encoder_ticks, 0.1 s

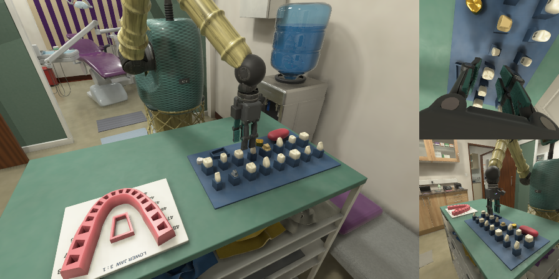R joints 138 -3 23 94 -17 -47 124, 768 6 100, 0 0 -100, 100 -5 0, 42. Torso joints 603. Base. Camera 1250 -351 478, -76 36 -54, 44 90 -2
3618,2012,2305,3116,1850,1514,3463,42,603,0,0,2048

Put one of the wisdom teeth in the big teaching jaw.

3616,2012,2302,3115,1851,1514,3465,42,603,0,0,2048
